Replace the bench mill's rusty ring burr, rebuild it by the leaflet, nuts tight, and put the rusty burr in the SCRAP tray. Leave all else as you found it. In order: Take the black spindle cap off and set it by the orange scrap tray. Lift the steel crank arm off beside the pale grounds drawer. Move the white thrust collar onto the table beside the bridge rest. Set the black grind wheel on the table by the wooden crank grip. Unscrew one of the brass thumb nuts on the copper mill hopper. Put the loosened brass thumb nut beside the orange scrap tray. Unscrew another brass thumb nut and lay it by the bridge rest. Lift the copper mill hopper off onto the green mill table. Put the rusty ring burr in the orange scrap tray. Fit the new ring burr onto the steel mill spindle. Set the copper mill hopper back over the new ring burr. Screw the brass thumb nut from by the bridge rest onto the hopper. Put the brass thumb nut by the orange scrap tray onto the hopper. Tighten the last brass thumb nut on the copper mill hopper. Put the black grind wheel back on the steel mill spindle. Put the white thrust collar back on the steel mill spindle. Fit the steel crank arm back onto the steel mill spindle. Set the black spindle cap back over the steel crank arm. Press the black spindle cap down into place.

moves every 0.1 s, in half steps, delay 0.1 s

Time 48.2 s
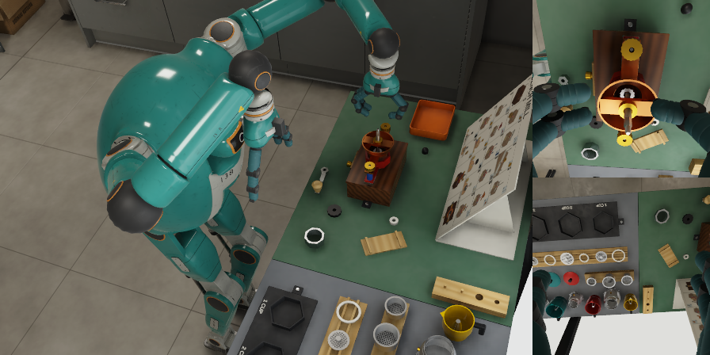C548 R477717452501600500540500592126t500425646i512574647m488574647e423694415 L545785550497600501592503460048t500533630i512468631m488468631e519726619

L515538514
L505522505
hold
hold
hold
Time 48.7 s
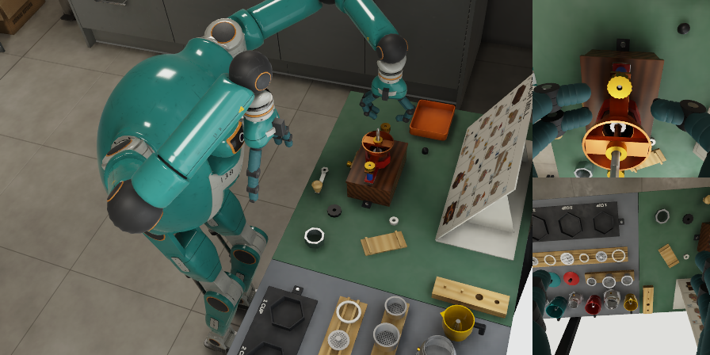C548 R477717452501600500540500592126t500425646i512574647m488574647e423694415 L549793555497600501592503460048t500533630i512468631m488468631e518730622

L508508511498500498500t500497500i500504500m500504500
L518518521t500489500i500512500m500512500
L524526530500500498500t500499500i500501499m500501499
L524532530499500496500t500497500i500502500m500502500
L516538521t500497500i500505500m500505500
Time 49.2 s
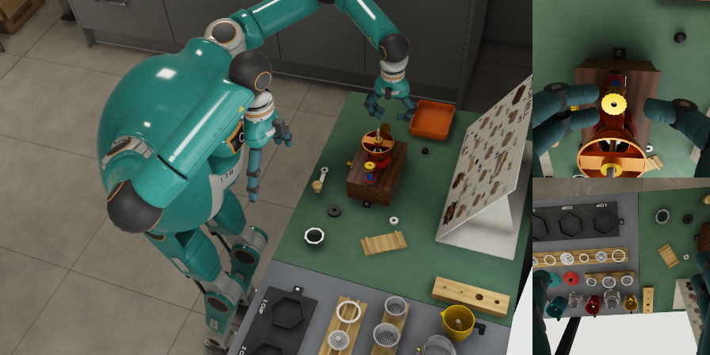C548 R477717452501600500540500592126t500425646i512574647m488574647e423694415 L553797559499600500592501460035t500527630i512475631m488475631e517731624

L505538503i500505500m500505500
L492524477t500496500i500505500m500505500
L481508455t500497500
L479500439t500502499i500501499m500501499
L477496431t500500499i500502499m500507498e519500462
